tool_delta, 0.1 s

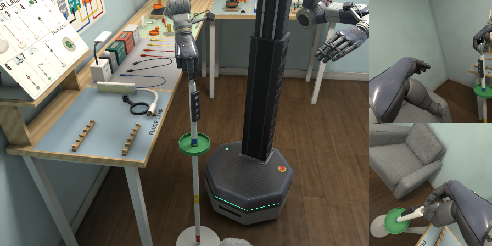R 2 515 968, 0 100 0, 16 0 -99, 7, tips 15 34 124, 23 56 125, 5 57 125, -10 41 57, -22 41 52. L 432 455 935, -63 77 -7, 54 50 68, 96, tips 15 12 123, 21 -106 124, 4 -106 125, -13 -107 122, -28 -104 102. Base. Camera 1604, -3 60 80, 100 5 0

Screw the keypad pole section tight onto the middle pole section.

R500500500500500552493t503515495i499493498m500492497r500500500l500500500 L500500500 B500500500
